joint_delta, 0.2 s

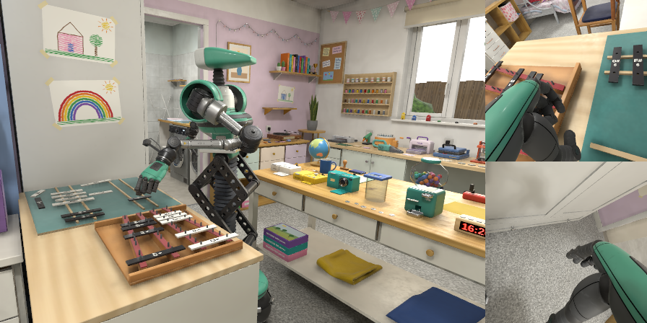R joints -15 8 0 139 0 -97 0, 316 -242 64, -24 -14 -96, 97 1 -24, 96, tips 15 -12 123, 21 106 124, 4 106 125, -13 107 122, -28 104 102. L joints -59 0 58 136 21 -59 69, 91 570 78, 28 4 -96, 5 -100 -3, 16, tips 17 -25 107, 17 -69 108, 6 -43 74, -10 -40 66, -21 -39 59. Torso joints 321. Base. Camera -570 1511 442, 28 -94 -20, -96 -29 3

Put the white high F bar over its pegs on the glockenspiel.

R499500500499500502500500t500500500 L490525493494551537423500t500500500i500500500m500500500r500500500l500500500 B500500500
